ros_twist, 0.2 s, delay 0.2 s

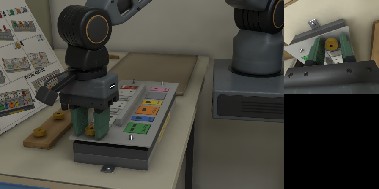R 404 488 73, 0 0 -100, 97 -23 0, 34. Base. Camera 190 1116 381, 17 -92 -35, -98 -18 -1

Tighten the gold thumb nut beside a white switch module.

twist: {linear: {x: -0.004, y: 0.003, z: -0.001}, angular: {x: 0.00, y: 0.01, z: 0.02}}
gripper: {position: 0.000}
cmd_vel: {linear: {x: 0.000, y: 0.000}, angular: {z: 0.00}}
